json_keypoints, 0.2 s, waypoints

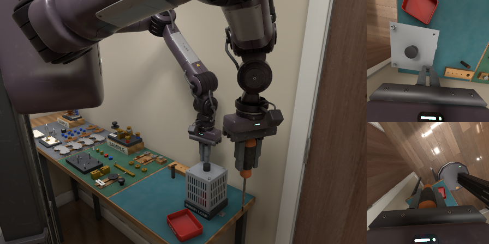R 431 -251 334, 0 0 -100, -100 -1 0, 29. L 473 84 168, 0 0 -100, -54 84 0, 8. Base. Camera 116 -721 647, 30 88 -36, 94 -33 -1
{"right": {"points": [431.3, -251.2, 453.7, 455.6, -250.4, 333.7, 406.8, -251.0, 333.7]}, "left": {"points": [472.3, 84.2, 287.8, 465.3, 96.1, 167.8, 480.1, 72.6, 167.8]}, "base": [0.0, 0.0, 0.000]}

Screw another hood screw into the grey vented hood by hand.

{"right": {"points": [431.3, -250.7, 454.0, 441.3, -250.1, 334.0, 421.0, -250.4, 334.0]}, "left": {"points": [472.6, 84.0, 287.2, 461.3, 102.2, 167.2, 484.5, 66.2, 167.2]}}
